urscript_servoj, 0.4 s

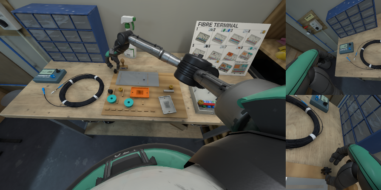R joints 70 15 -63 59 69 -58 -14, 632 -5 959, 0 1 -100, 66 75 1, 33, tips 15 23 124, 24 71 125, 7 71 125, -10 40 66, -21 39 59. L joints 93 86 -41 117 89 -105 37, 361 378 1301, 0 -1 -100, -99 -16 0, 96, tips 15 12 123, 21 -106 124, 4 -106 125, -13 -107 122, -28 -104 102. Torso joints 319. Base. Head -18 52. Camera 95 -23 1365, 54 -19 -82, -30 -95 2
servoj([1.2241, 0.2660, -1.1016, 1.0293, 1.2043, -1.0186, -0.2359]) # right
rq_move(166) # right
set_thumb([0.015, 0.023, 0.124]) # right
set_index([0.024, 0.071, 0.125]) # right
set_middle([0.007, 0.071, 0.125]) # right
set_ring([-0.010, 0.040, 0.066]) # right
set_little([-0.021, 0.039, 0.059]) # right
servoj([1.6312, 1.5034, -0.7130, 2.0374, 1.5522, -1.8348, 0.6392]) # left
rq_move(0) # left
set_thumb([0.015, 0.012, 0.123]) # left
set_index([0.021, -0.106, 0.124]) # left
set_middle([0.004, -0.106, 0.125]) # left
set_ring([-0.013, -0.107, 0.122]) # left
set_little([-0.028, -0.104, 0.102]) # left
set_torso([0.319])
set_base([0.000, 0.000, 0.0000])
set_head([-0.3074, 0.9065])

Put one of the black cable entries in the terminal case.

servoj([1.2595, 0.1706, -1.0319, 0.7991, 1.4004, -1.1159, -0.7276]) # right
set_index([0.024, 0.072, 0.125]) # right
set_middle([0.006, 0.071, 0.125]) # right
set_ring([-0.010, 0.040, 0.067]) # right
set_little([-0.022, 0.039, 0.059]) # right
set_base([0.000, 0.000, 0.0002])
